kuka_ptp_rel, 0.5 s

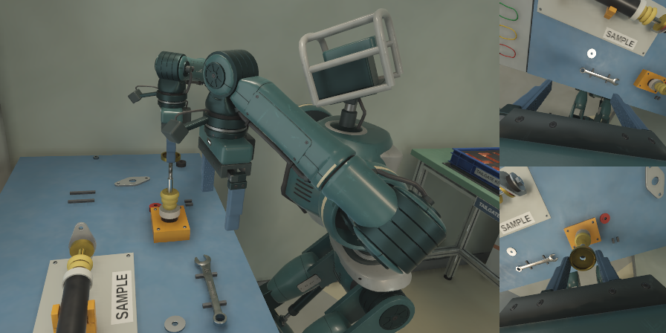R joints 116 18 -89 83 -66 102 -115, 447 -39 220, 0 0 -100, 5 -100 0, 47. L joints 142 60 -104 102 -57 114 -119, 359 307 285, 1 -1 -100, 26 -96 1, 110. Torso joints 249. Base. Camera 421 854 603, -17 -89 -41, -98 14 10

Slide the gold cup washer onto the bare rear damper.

R: PTP_REL {A1 -1.09, A2 0.46, A3 -0.45, A4 1.47, A5 -0.83, A6 -1.22, A7 0.56}
R: GRIP(36.7)
